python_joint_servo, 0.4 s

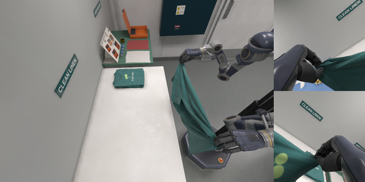R joints 91 24 -54 131 45 -74 -9, 440 -342 408, 52 0 -86, 86 -1 52, 0, tips 15 53 119, 22 55 125, 3 56 125, -13 51 122, -28 53 110. L joints -24 35 53 140 11 -102 -32, 444 261 459, 54 -1 -84, -84 1 -54, 0, tips 15 -44 122, 18 -60 126, 4 -59 126, -13 -52 122, -28 -54 109. Torso joints 743. Base. Camera 772 419 1030, 3 -63 -78, -100 2 -5
right.servo_j([1.593, 0.413, -0.941, 2.282, 0.777, -1.291, -0.155])
right.gripper.move(0.000)
right.move_thumb(0.015, 0.053, 0.119)
right.move_index(0.022, 0.055, 0.125)
right.move_middle(0.003, 0.056, 0.125)
right.move_ring(-0.013, 0.051, 0.122)
right.move_little(-0.028, 0.053, 0.110)
left.servo_j([-0.419, 0.614, 0.922, 2.437, 0.186, -1.773, -0.561])
left.gripper.move(0.000)
left.move_thumb(0.015, -0.044, 0.122)
left.move_index(0.018, -0.060, 0.126)
left.move_middle(0.004, -0.059, 0.126)
left.move_ring(-0.013, -0.052, 0.122)
left.move_little(-0.028, -0.054, 0.109)
torso.move(0.743)
base.move(0.000, 0.000, 0.000)

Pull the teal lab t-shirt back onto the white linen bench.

right.servo_j([1.560, 0.169, -0.835, 2.158, 0.726, -1.298, -0.476])
right.move_thumb(0.019, 0.067, 0.111)
right.move_index(0.020, 0.040, 0.118)
right.move_middle(0.004, 0.048, 0.121)
left.servo_j([-0.644, 0.345, 1.019, 2.432, 0.195, -1.557, -0.422])
left.move_thumb(0.019, -0.067, 0.110)
left.move_index(0.019, -0.040, 0.118)
left.move_middle(0.004, -0.050, 0.122)
left.move_ring(-0.013, -0.053, 0.122)
torso.move(0.744)
